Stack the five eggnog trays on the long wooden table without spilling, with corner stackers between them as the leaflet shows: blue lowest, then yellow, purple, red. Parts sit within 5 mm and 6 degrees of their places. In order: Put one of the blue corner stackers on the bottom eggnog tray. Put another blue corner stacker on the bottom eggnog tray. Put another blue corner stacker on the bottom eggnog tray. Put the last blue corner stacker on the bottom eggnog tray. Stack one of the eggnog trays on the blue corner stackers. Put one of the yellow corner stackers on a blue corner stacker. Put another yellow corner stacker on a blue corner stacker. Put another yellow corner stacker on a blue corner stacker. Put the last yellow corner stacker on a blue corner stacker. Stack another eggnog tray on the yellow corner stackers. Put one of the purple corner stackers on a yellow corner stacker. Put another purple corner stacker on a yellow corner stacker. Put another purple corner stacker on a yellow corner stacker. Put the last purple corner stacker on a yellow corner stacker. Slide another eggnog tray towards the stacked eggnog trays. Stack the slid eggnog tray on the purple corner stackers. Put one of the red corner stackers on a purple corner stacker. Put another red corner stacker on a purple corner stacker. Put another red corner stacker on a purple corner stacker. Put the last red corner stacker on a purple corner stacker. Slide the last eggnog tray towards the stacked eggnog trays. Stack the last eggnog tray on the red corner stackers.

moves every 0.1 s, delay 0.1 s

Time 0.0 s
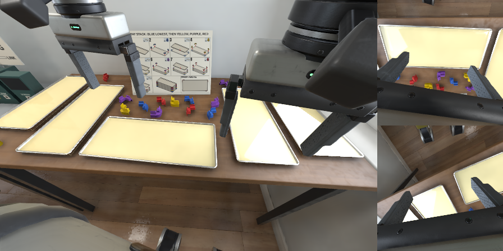C546 R530546284500600500404500529110e595521279 L462543315500600500404500529110e399488280

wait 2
L498499502500499500500
L495499504501498499500
L492498506502496498500e493503494
L489497508502495497500e492503491
L486497510502493497500e491506491
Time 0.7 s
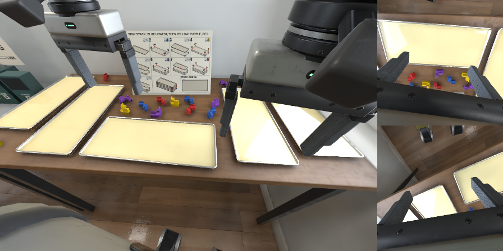C546 R530546284500600500404500529110e595521279 L459542317502600502403502525110e397489279

L483497512503492496500e489508490
L480497513503491496500e486510488
L477498514503490495500e486512488
L475499515503490494500e485515487
L474501515503489493500e484518488
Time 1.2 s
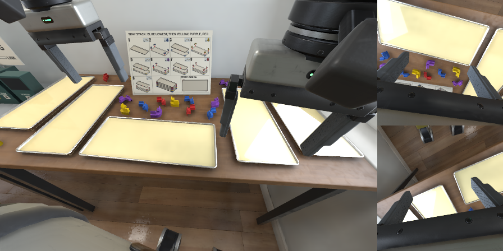C546 R530546284500600500404500529110e595521279 L449540324510599508401510508110e391494273

L473504514502489493500e485520489
L473507514501489493500e486522491
L473510515501490492500e486525492
L475513515501491492500e487528494
L479517514500491492500
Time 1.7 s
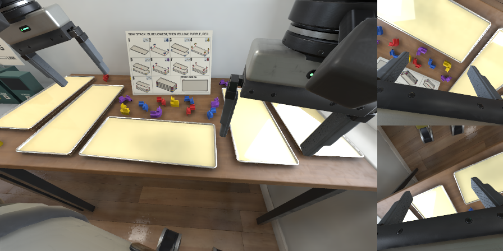C546 R530546284500600500404500529110e595521279 L432545333524596515404526488110e381510267

L483520515499492492500e491531501
L488523516499494493500e494529505
L493525516499496494500e497529510
L499526516498498495500e499529513
L505527517498499496500e501526516
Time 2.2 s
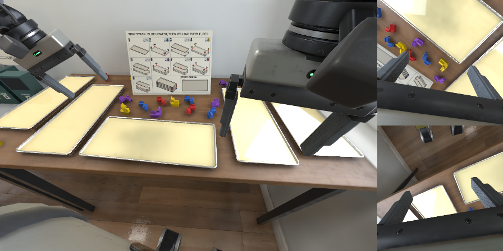C546 R530546284500600500404500529110e595521279 L427556341535592516410538478110e378523269

L510527517498500497500
L514524518499502498500e507523523
L517522518499503500500e510522526
L520519518499504502500e512515527
Re500502500 L522516518500505503500e513502525
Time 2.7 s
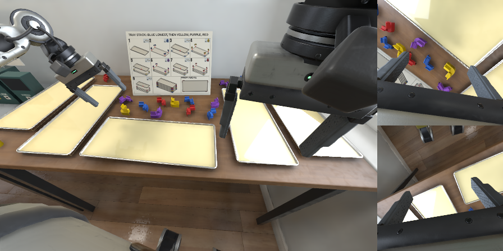C546 R530546284500600500404500529110e596521279 L434570351539591511411540479110e381538280

L521512518501505505500e513497524
L520509517502505507500e515495525
L518507517502505508500e516494524
L516504517503505508500e515493521
L513501516504505509500e515491519
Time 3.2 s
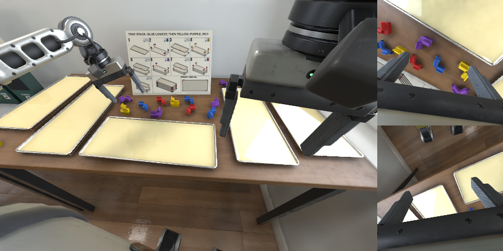C546 R530546284500600500404500529110e595521279 L446576361527596510405528490110e391535296

Re501500500 L510498515504504509500e515487516
L508496514504503509500e514486514
L506495514505503509500e513486512
L503494513505503509500e512485510
L501493511504502508500e510485507
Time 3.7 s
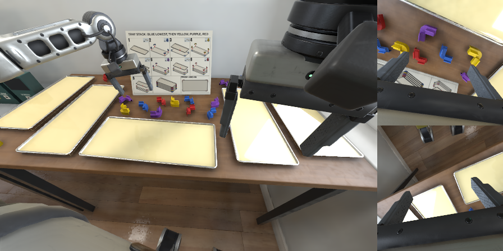C546 R530546284500600500404500529110e595521279 L449574369513598516401513498110e398530303

L500492510504501507500e509487506
L500493509503501506500e507489504
L500495506503501505500
L499496505502500504500
L499497503501500502500
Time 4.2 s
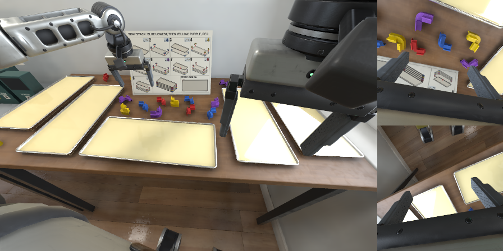C546 R530545284500600500404500529110e595521279 L449570373501598522400501501110e402523306

hold
hold
R500500503500503500460e502496498 L500502500500500500460
R500500508499508500460e503491496 L500506500500500500460
R499502518498518501460e504482492 L500515500500500500460
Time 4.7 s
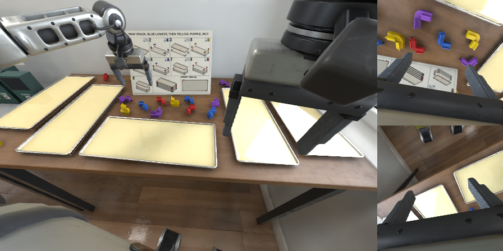C546 R530546285500600500405500532084e596521279 L449570374500597522400500501084e403523307

R497505529498528501460e504475490 L499523500500500500460
R497511537498536502464e501471489 L500529500500500500465
R497518542498541503500e497482495 L500533500
R497523544498543503500e494499504 L500534500
R496526544499543503500 L500533500
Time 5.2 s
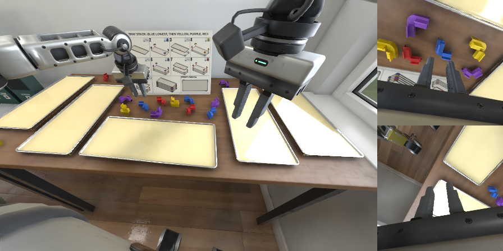C546 R529552303495600496442500581023e596509275 L449585374500597522400500500024e402527307

R496527544499542504500 L500530500
R496527545500542504500 L500525500
R497527545501543504500 L500517500
R496528545501543504500 L500509500
R496528545502543504500 L500503500
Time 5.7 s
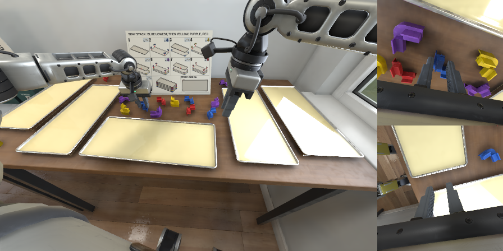C546 R527566327487599502519500598023e591515280 L449598374500597522400500500024e403532308

R497527546502543503500 L500501500500500500476
R497527546503543503500
R497527545504542503500
R498525541503538502500
R498522535503533501500
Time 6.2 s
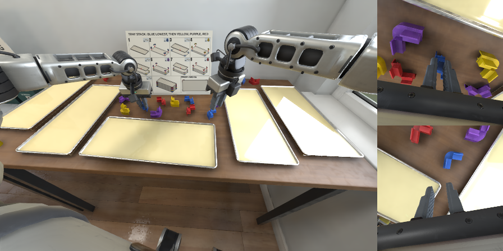C546 R526582354490598517587500549023e576524288 L449599374500597522400500500012e403532308

R498515523503523501500
R498508512502512501500
hold
R499501501500501500500
hold
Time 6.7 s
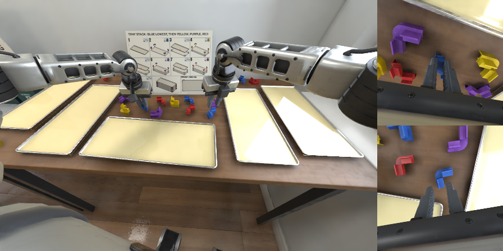C546 R525586361493597521596500528023e570527290 L449599374500597522400500501012e403532308

hold
hold
hold
R500503500 L500494500
R500506500 L500487500
R501513500 L500477500
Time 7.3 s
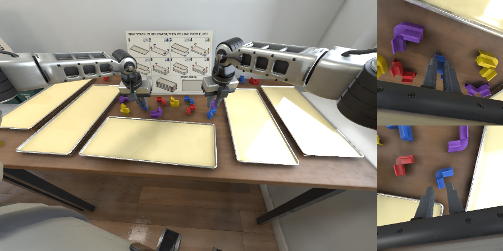C546 R525587361494597521596500528023e569527290 L449597374500597522400500501012e403532308

R500520500 L499471500500499500500
R500523500 L496478498500494500500e497491497
R500522500 L491489495500487500500e495493495
R500516500 L482496490500475500500e492497493
R500509500 L474499486500463500500e489499490
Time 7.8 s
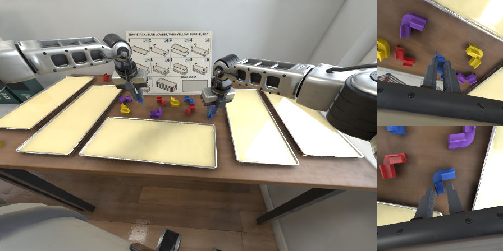C546 R525598361494598521596500528023e569532291 L446587372497597522401500486012e401528306

L469500483500457500500
R500501500501500500476 L467501481499455500500
L468500482500454500500
L469500482500454500500
R500499500 L471500482500457500500
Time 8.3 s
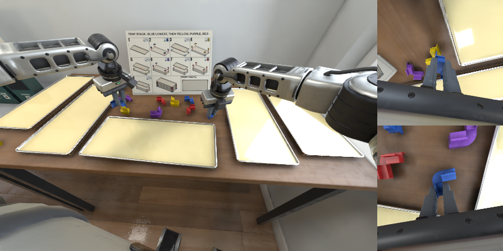C546 R525599361494597522596500528012e569534291 L429587363481597513444500417012e395528300

L475501484500463500500
L484506489500476500500
L492511495499487500500
L497512498
L500509500
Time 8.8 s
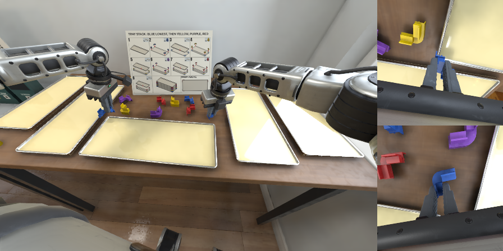C546 R525599361494597522596500528012e569533291 L420590357478598502490500400012e391530296

L500505500
hold
hold
hold
R500495500 L500502501501500500500
R500488500 L500505501
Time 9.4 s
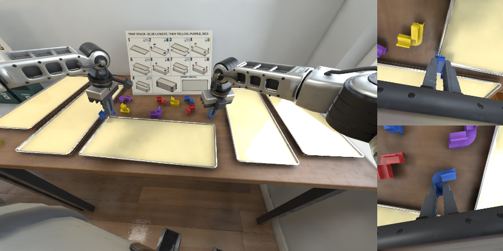C546 R525599361494597522596500528012e569533291 L420592357478598502490500401012e391531296

R500478500 L500507500
R500472499 L501508499
R500477497499496500500 L502506498e502497502
R499488493499489500500 L502504498
R498496485500477500500 L502502498
